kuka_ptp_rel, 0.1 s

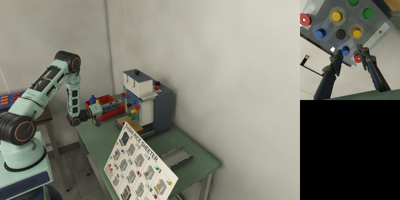R joints -36 60 11 122 -142 98 119, 551 276 221, 100 6 2, -2 58 -81, 41. Torso joints 433. Base. Camera 137 -758 841, 47 74 -48, 84 -54 0

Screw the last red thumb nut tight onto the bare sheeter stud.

PTP_REL {A1 -1.92, A2 0.25, A3 -3.29, A4 1.04, A5 0.32, A6 -0.08, A7 -7.47}
